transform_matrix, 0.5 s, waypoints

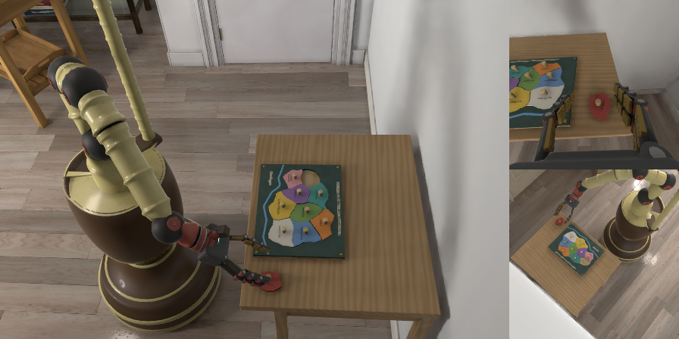R 682 3 78, 65 46 -60, 57 -82 0, 82. Camera 1145 -433 1239, -46 45 -77, 76 65 -8
matrix: 0.493 0.574 0.654 0.682 0.346 -0.819 0.458 0.003 0.799 0.001 -0.602 0.078; gripper: 0.082

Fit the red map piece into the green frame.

matrix: 0.487 0.586 0.648 0.682 0.352 -0.810 0.469 0.000 0.800 0.000 -0.600 0.074
